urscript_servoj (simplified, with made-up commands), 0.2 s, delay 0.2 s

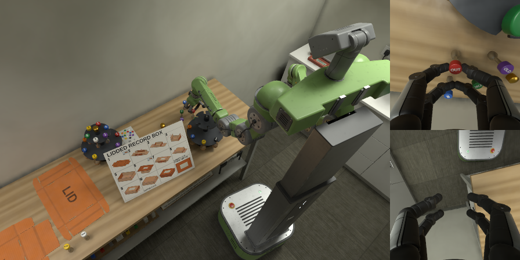R joints 13 -35 62 91 105 165 2, 373 -265 147, 0 0 -100, 0 100 0, 46, tips 18 -31 146, 18 31 147, -18 31 147, -18 -31 147. L joints 3 18 21 62 141 110 70, 628 242 76, 20 7 -98, -33 94 0, 17, tips 18 17 146, 18 -16 146, -18 -5 141, -18 5 141. Torso joints 772. Base. Camera -383 772 1324, 54 -30 -79, -44 -90 4
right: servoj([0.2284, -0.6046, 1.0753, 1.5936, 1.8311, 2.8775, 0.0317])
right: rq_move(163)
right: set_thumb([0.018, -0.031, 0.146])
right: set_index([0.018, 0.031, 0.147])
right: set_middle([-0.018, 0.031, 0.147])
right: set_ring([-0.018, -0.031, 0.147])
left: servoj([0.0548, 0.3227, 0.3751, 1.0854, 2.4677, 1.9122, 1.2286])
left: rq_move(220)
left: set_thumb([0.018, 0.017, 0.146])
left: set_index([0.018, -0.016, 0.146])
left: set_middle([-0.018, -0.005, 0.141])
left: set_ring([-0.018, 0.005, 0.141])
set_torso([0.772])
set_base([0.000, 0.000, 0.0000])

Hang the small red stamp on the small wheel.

right: servoj([0.2290, -0.6065, 1.0757, 1.5956, 1.8314, 2.8774, 0.0312])
right: rq_move(162)
left: servoj([0.0452, 0.1702, 0.5893, 1.2276, 2.2862, 2.2359, 1.0035])
left: rq_move(251)
left: set_thumb([0.018, -0.012, 0.130])
left: set_index([0.018, 0.023, 0.122])
left: set_middle([-0.018, 0.021, 0.124])
left: set_ring([-0.018, -0.021, 0.124])
set_base([0.000, 0.000, 0.0001])
